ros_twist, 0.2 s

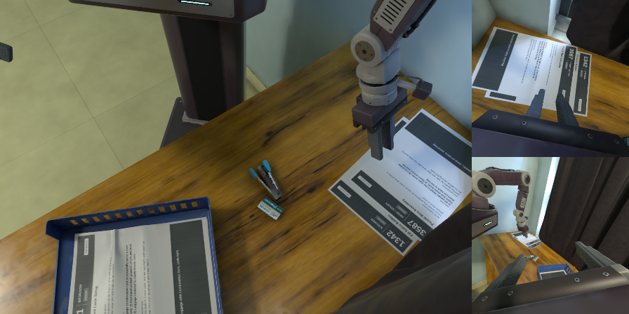R 423 -151 409, 8 97 -24, 88 4 47, 110. L 256 511 82, 26 34 -91, 80 -60 0, 27. Camera 692 286 792, -45 -11 -89, -19 98 -3

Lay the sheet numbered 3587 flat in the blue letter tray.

right_twist: {linear: {x: -0.001, y: 0.002, z: 0.001}, angular: {x: 0.00, y: 0.00, z: 0.00}}
right_gripper: {position: 0.110}
left_twist: {linear: {x: -0.050, y: 0.039, z: -0.152}, angular: {x: -0.02, y: -0.01, z: 0.06}}
left_gripper: {position: 0.027}
